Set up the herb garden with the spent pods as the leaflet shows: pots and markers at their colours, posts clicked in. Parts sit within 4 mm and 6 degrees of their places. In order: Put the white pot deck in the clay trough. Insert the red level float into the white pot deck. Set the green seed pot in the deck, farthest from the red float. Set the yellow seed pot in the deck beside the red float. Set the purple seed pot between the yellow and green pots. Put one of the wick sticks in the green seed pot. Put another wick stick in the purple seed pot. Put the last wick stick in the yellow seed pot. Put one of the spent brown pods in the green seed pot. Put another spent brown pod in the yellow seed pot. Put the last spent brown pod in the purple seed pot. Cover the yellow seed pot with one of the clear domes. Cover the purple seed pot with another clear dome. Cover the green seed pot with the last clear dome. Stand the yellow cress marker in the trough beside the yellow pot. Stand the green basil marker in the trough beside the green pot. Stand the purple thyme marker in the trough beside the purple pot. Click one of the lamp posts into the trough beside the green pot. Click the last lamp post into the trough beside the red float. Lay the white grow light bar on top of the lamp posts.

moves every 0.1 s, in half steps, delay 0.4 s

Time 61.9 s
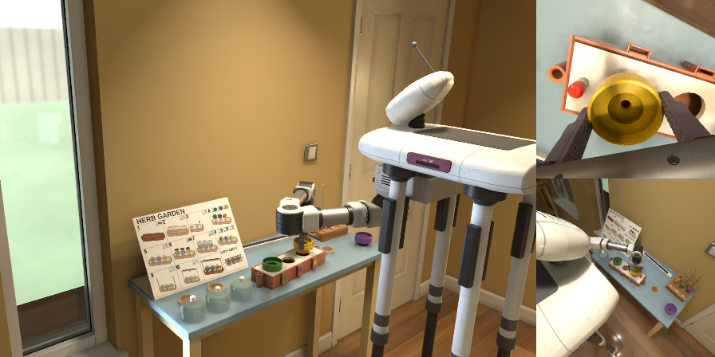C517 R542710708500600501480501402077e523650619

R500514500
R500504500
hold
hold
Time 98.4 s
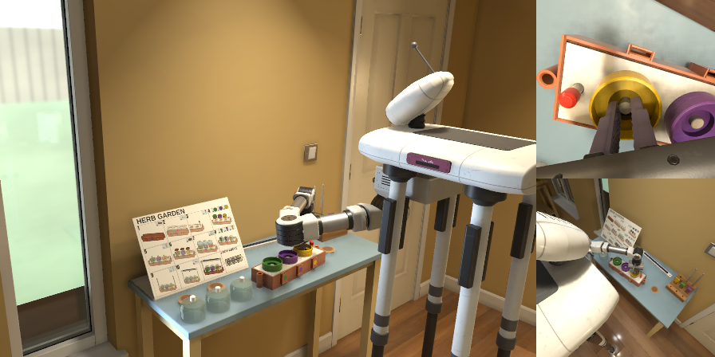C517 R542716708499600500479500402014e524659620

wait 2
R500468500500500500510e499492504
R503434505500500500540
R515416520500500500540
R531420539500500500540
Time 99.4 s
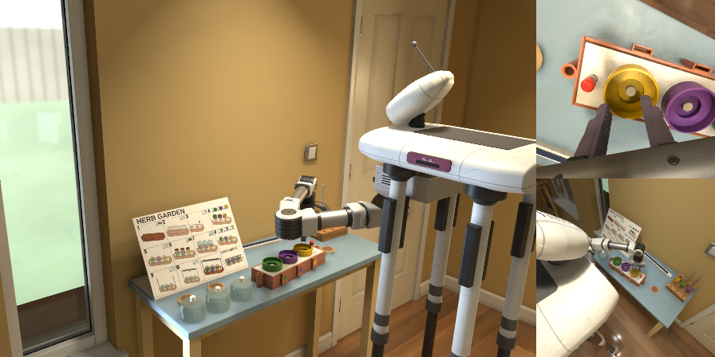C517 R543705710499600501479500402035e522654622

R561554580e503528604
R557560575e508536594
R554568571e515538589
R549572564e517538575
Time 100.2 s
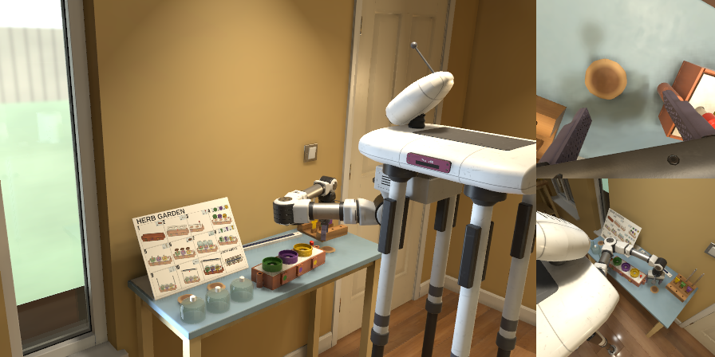C517 R568715742500600500479500402086e521657662

hold
R500500500
R500502500
R500520500
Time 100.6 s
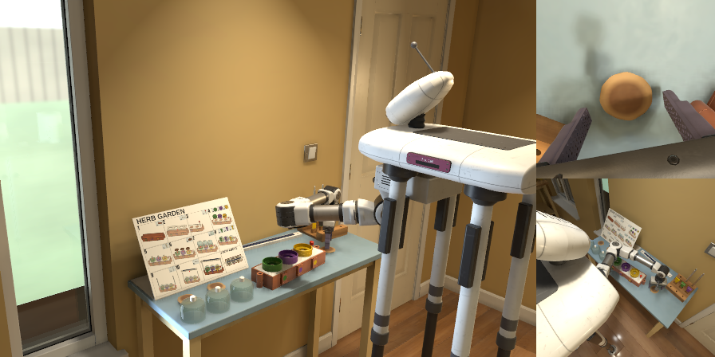C517 R572726747500600501479501402086e524663670

R500536500500498500489
R498532500
R498518500500500500500
hold
hold
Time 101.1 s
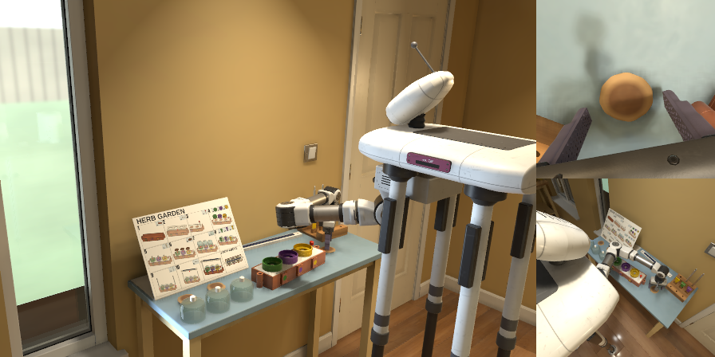C517 R572727747500600501479501402086e524664670

R502500500500500500460
R500500500500500500460
R500500500500500500490
R500500500500500500490
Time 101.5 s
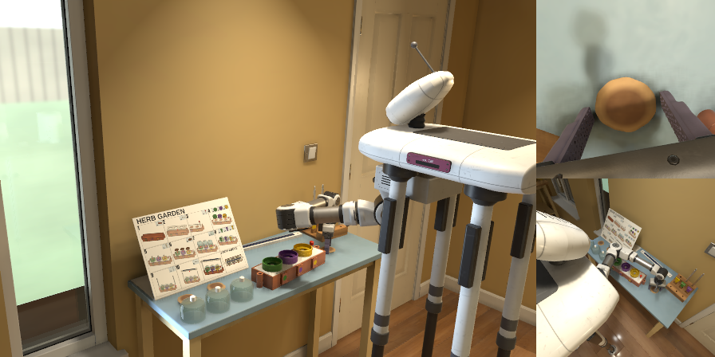C517 R572732747500600501480501402074e524666670

R500500500500500500490
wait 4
R498466498
R495432493
R483408477e487458476
R469406461e484458455
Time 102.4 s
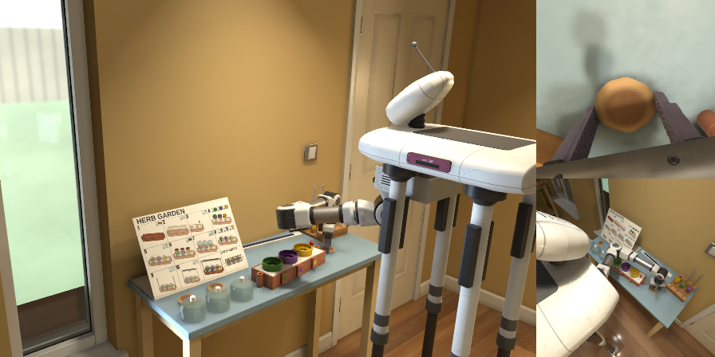C517 R572732747500600501480501402066e524666670

R452416444e482462429
R442434431
R435452419
R430466413
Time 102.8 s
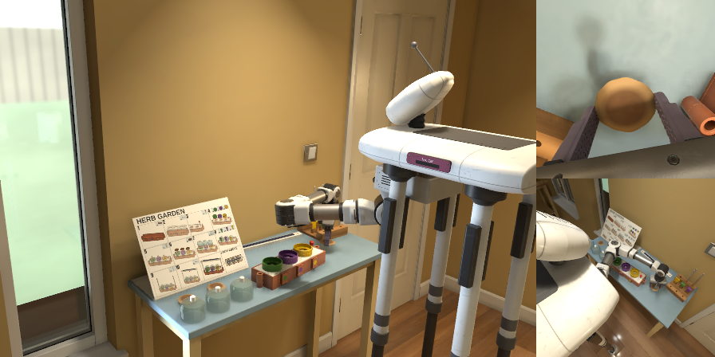C517 R571723746500600501480501402066e523661668

R429478410
R429486410e515500389
R427492410
R427498410
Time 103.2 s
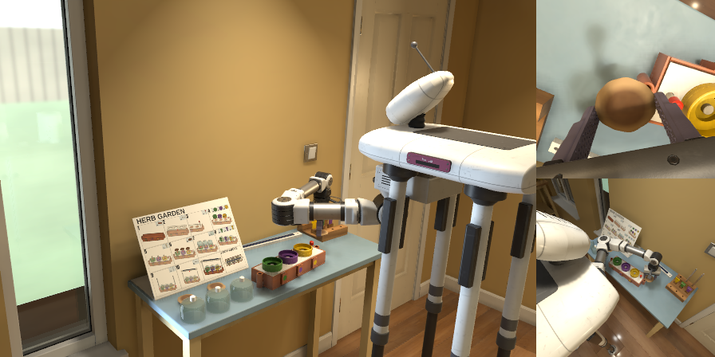C517 R559706731500600501480501402066e519653650

R427502410
R427504410
R427506408e543506413
R429506408e547510416
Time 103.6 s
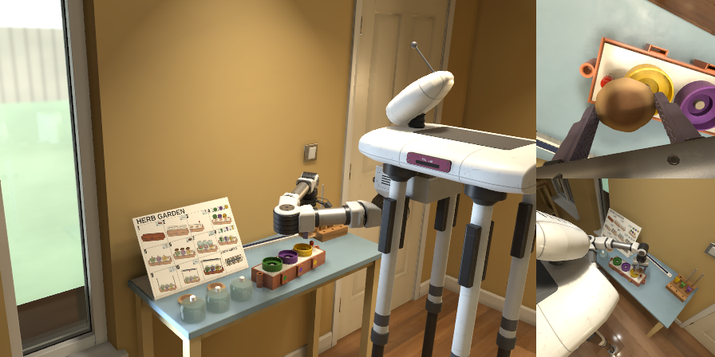C517 R544702713500600501480501402066e522653625

R429510410
R430514415
R442524429
R457528447
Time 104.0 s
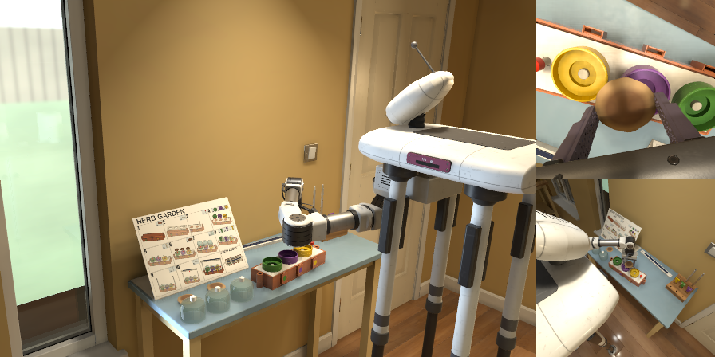C517 R528703694500600501480501402066e530653604

R476520472
hold
hold
hold
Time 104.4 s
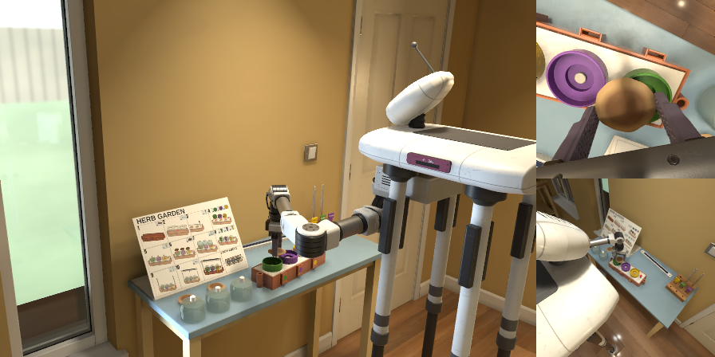C517 R514706677500600501480501402066e539655590

R500508500
R500514500
R502518500
R502518500
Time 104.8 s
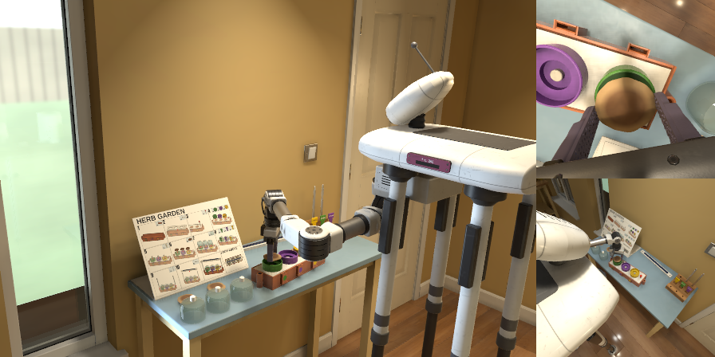C517 R510708673500600501480500402066e540656588

R500512500
hold
hold
hold
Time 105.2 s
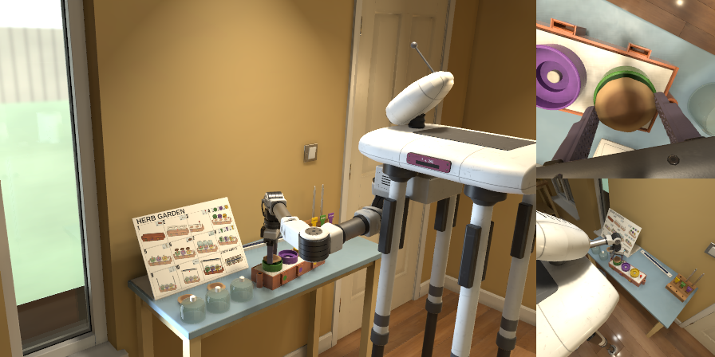C517 R510710673500600501480500402066e540657588

R500500500500500500511
hold
hold
hold
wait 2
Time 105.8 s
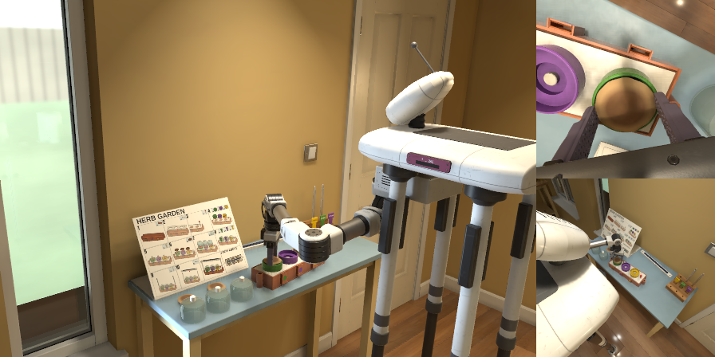C517 R510712673500600501480501402066e541658588

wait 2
R479482491500500500506
R454468483500500500508e495484503
R426476471e495490503
R406498466e490500513
R395512460
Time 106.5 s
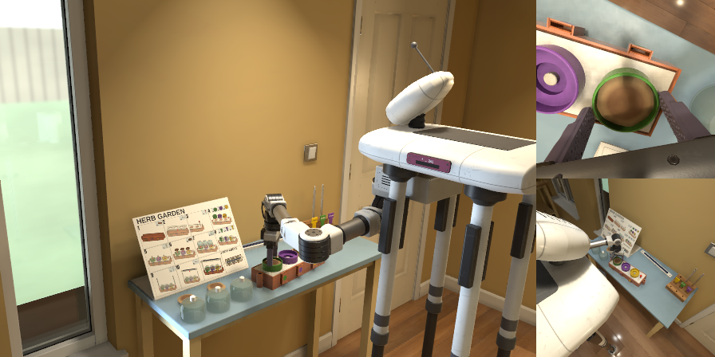C517 R510712673500600501480501402077e541658588

R395520460
R397526460
R396530462
R400540463
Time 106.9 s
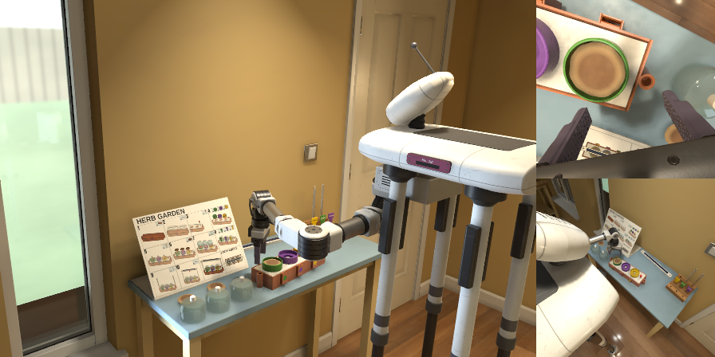C517 R499708669500600501480501402085e540656589

R410550466
R435558476
R460556486
R483538493
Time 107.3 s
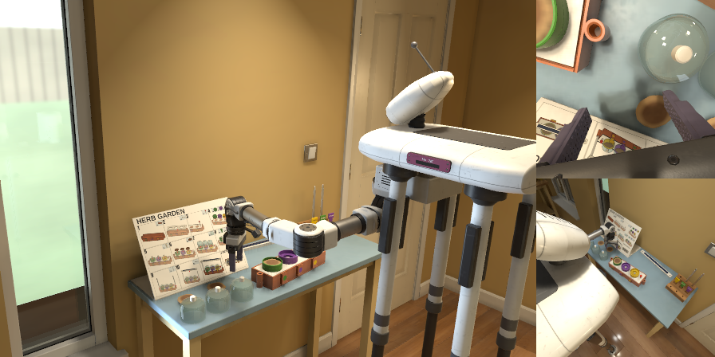C517 R477712661500600501480501402085e536656594

hold
R498502500
hold
R500504502
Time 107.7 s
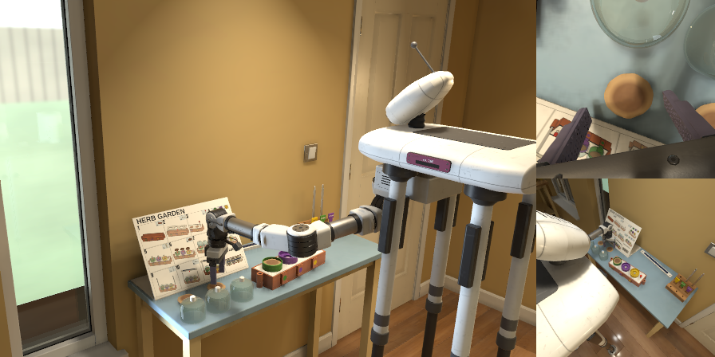C517 R460722655500600501480501402085e532660601

R500520502
R500534500500500500490
R500532500
R500520500
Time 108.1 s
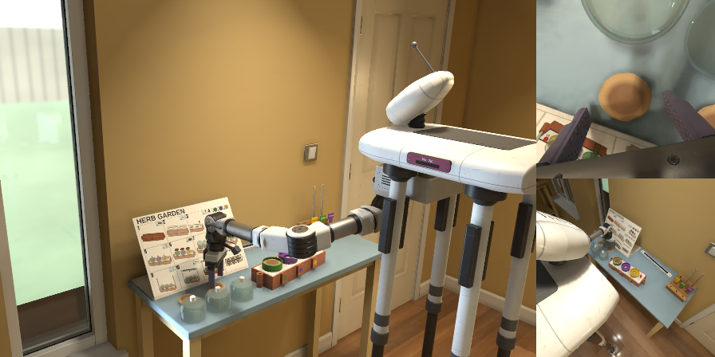C517 R458725655499600501480500402085e532661601

hold
hold
R500500500500500500460
R500500500500500500460
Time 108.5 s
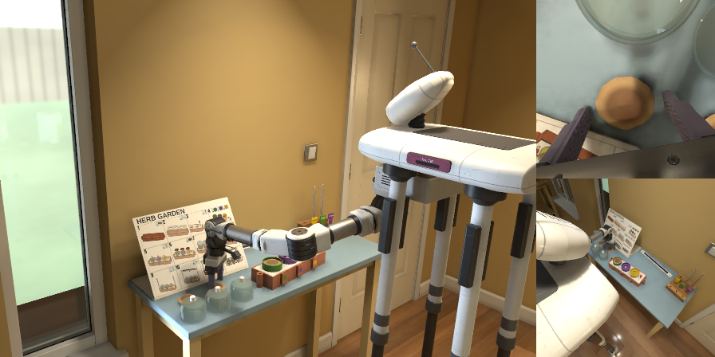C517 R458730655499600501480500402079e532663602

R500500500500500500490
R500500500500500500490
R500500500500500500490
hold
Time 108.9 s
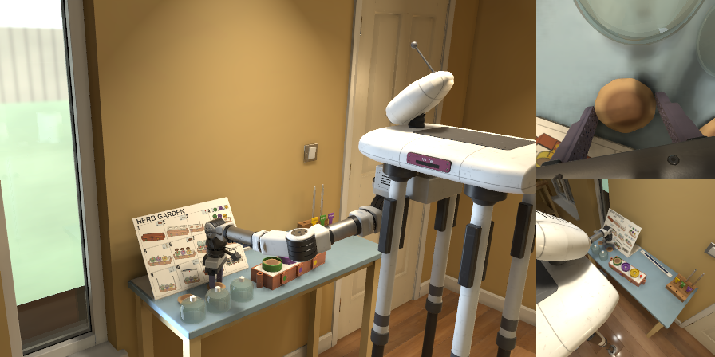C517 R458731655499600501480500402067e532664602

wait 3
R504468503e501494496
R513434508
R533416521
R555420537
R571434549
R582450557
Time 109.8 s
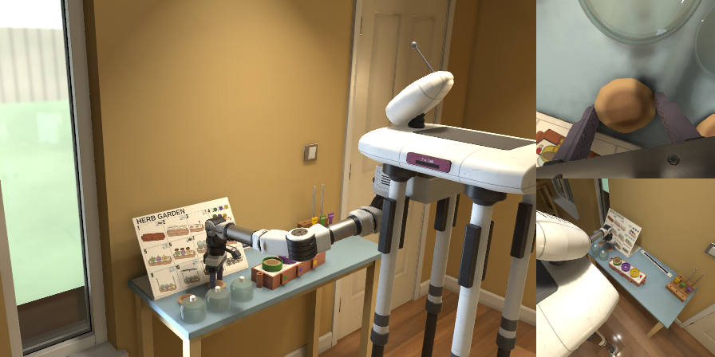C517 R459727655499600501480500402066e532663602

R590464562
R594472563
R593478565
R595484565e495500507
